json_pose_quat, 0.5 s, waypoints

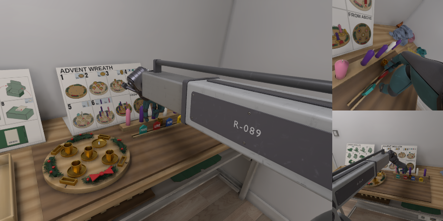R 774 -106 95, 0 0 -100, 40 -92 -1, 43, tips 15 18 122, 24 76 123, 6 76 122, -9 31 78, -18 32 70. Base. Camera 126 280 493, 73 -53 -43, -54 -84 10
{"arm": {"position": [0.774, -0.106, 0.095], "rotation": [0.002, -0.979, -0.202, 0.000], "gripper": 0.043, "thumb": [0.015, 0.018, 0.122], "index": [0.024, 0.076, 0.123], "middle": [0.006, 0.076, 0.122], "ring": [-0.009, 0.031, 0.078], "little": [-0.018, 0.032, 0.070]}, "base": [0.000, 0.000, 0.000]}

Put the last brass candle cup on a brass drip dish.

{"arm": {"position": [0.814, -0.178, 0.072], "rotation": [-0.001, -0.989, -0.146, -0.001], "thumb": [0.014, 0.018, 0.122], "index": [0.024, 0.077, 0.123], "middle": [0.006, 0.077, 0.122]}}
